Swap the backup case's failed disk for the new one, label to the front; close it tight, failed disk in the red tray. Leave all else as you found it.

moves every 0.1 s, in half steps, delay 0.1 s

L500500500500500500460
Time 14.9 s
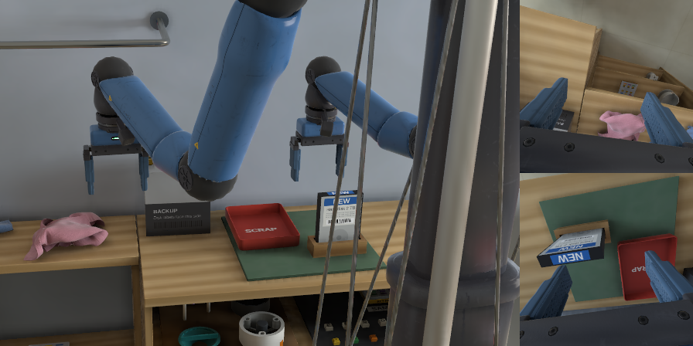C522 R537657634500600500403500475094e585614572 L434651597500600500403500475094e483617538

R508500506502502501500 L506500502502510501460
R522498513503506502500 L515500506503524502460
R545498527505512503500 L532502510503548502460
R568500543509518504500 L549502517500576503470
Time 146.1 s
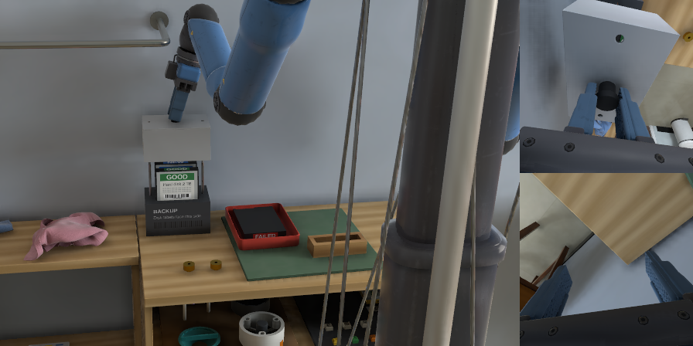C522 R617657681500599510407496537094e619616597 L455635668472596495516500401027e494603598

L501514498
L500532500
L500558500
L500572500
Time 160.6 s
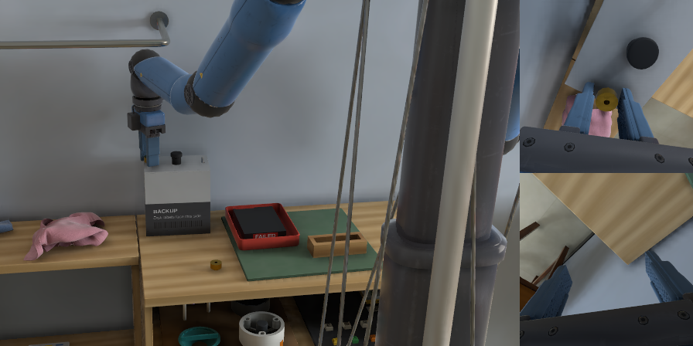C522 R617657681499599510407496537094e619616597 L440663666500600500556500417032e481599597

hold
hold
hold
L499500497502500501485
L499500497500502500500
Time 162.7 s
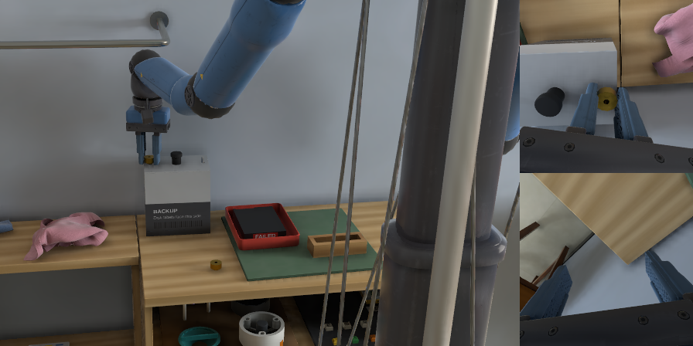C522 R617657681499599510407496537094e619616597 L440663666500600500401500517024e481600597

L498498499500610500500
L498498499500610500500
L498498499500612500500
L500498500500612500500
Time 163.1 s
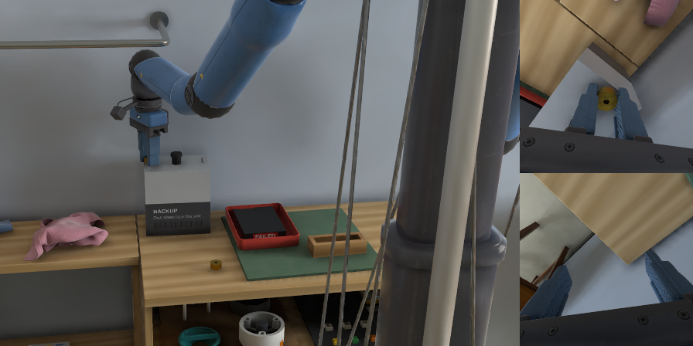C522 R617657681499599510407496537094e619616597 L440663666500600500447500585024e481600597

L500498500500610500500
L500498500500610500500
L498498499499610502500
L498498499500602500500
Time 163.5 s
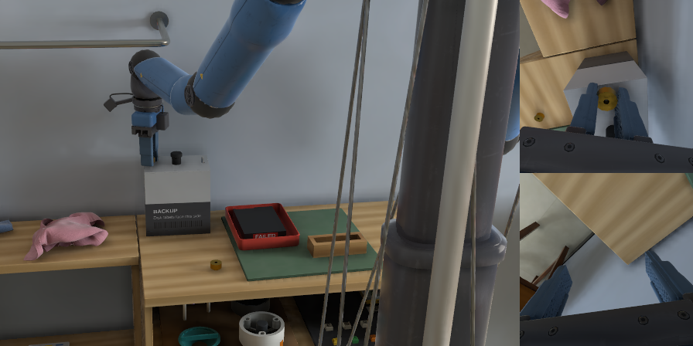C522 R617657681499599510407496537094e619616597 L440663666500600500530500596024e481600597

L498498499500564500500
hold
hold
hold
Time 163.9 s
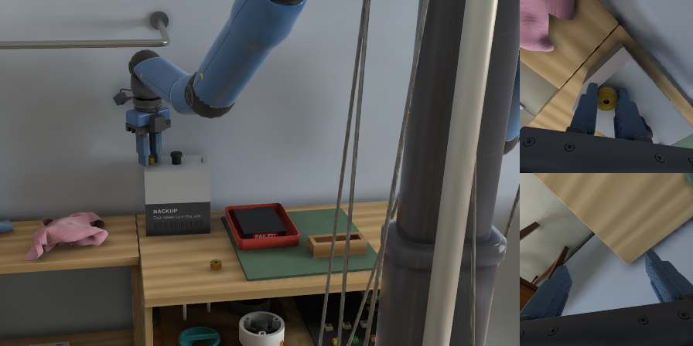C522 R617657681499599510407496537094e619616597 L440663666500600500571500570024e481600597

L500498500499500502510
L500498500500498500508
L500498500500494500500
L498498499499484502500
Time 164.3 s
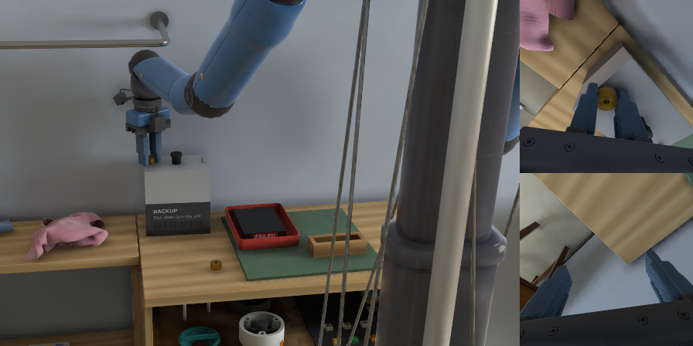C522 R617657681499599510407496536094e619616597 L440663666500600500571500571024e481600597

L498498499500448500500
L500498500500408500500
L500498500499392502500
L500498500500390500500
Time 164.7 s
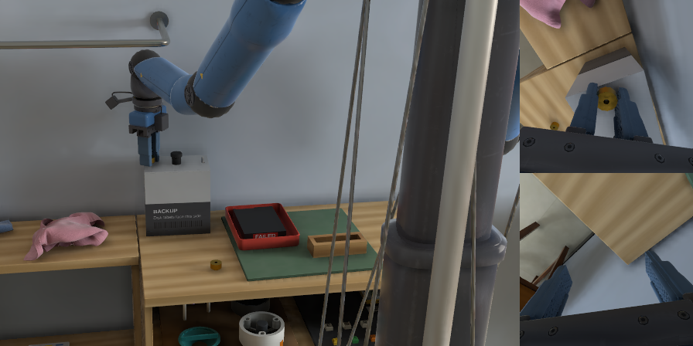C522 R617657681499599510407496537094e619616597 L440663666500600500529500596025e481600597

L501500498500390500500
L501500498500390500500
L500500500500390500500
L500500500500388500500
